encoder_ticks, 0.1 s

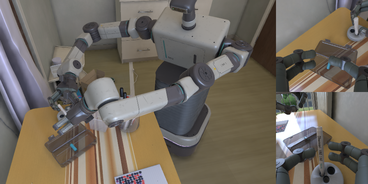R joints 80 72 -63 98 -64 12 -129, 801 -285 800, 81 51 -28, 52 -85 -1, 23, tips 0 -21 129, 12 20 130, -12 20 130. L joints 117 -11 -56 16 -96 67 -155, 879 -161 861, 29 -60 -75, -95 -14 -26, 23, tips 0 21 130, 12 -19 131, -12 -19 130. Torso joints 35. Camera 1119 280 1412, -64 -39 -66, -54 84 3
2956,2868,1336,3164,1317,2187,584,23,0,-21,129,12,20,130,-12,20,130,3383,1917,1413,2234,956,2806,280,23,0,21,130,12,-19,131,-12,-19,130,35

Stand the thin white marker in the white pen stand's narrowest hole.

2952,2874,1339,3170,1320,2186,582,29,0,-25,129,12,24,131,-12,24,130,3382,1918,1412,2235,956,2806,280,23,0,22,129,12,-19,130,-12,-19,130,35
